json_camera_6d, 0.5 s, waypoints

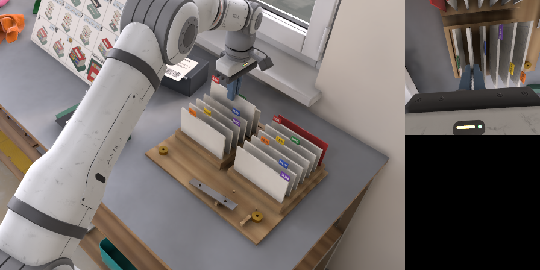R 80 -107 1093, -6 71 70, -69 48 -54, 4. Camera 826, 6 -71 -70
{"arm": {"position": [0.080, -0.107, 1.093], "rotation": [0.720, 0.515, -0.466, -0.692, 0.478, -0.541], "gripper": 0.004}}

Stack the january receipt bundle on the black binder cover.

{"arm": {"position": [-0.014, -0.181, 1.050], "rotation": [0.693, 0.454, -0.560, -0.643, 0.740, -0.196], "gripper": 0.000}}
